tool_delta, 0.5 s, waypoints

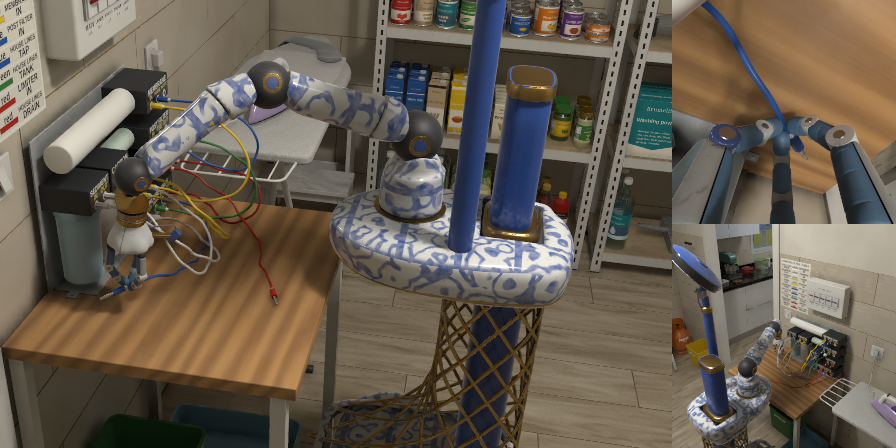R -389 1011 1558, -11 99 3, -27 0 -96, 3, tips 0 -10 145, 10 7 146, -7 1 144. Base. Camera 1075, 2 48 88, 100 -4 0

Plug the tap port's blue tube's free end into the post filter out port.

R538499492500501503497t500507497i489493494m508499496 B500500500
